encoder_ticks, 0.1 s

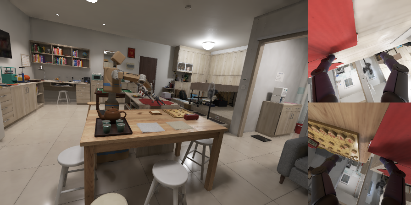R joints 91 22 -123 71 -40 -37 42, 638 -311 27, 71 -25 -65, 4 95 -32, 105, tips 0 -62 146, 0 60 146. L joints 89 14 -122 65 -37 -37 40, 660 243 34, 76 18 -62, 2 95 30, 116, tips 0 61 146, 0 -71 144. Torso joints 457. Base. Camera -135 -1860 386, 38 90 -19, 92 -37 9
3082,2296,647,2854,1591,1627,2523,105,0,-62,146,0,60,146,3064,2205,657,2785,1627,1630,2501,116,0,61,146,0,-71,144,457,0,0,2048

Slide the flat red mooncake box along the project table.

3101,2316,670,2920,1518,1616,2563,106,0,-62,146,0,61,146,3087,2215,678,2856,1522,1623,2564,126,0,61,146,0,-81,141,455,0,0,2048
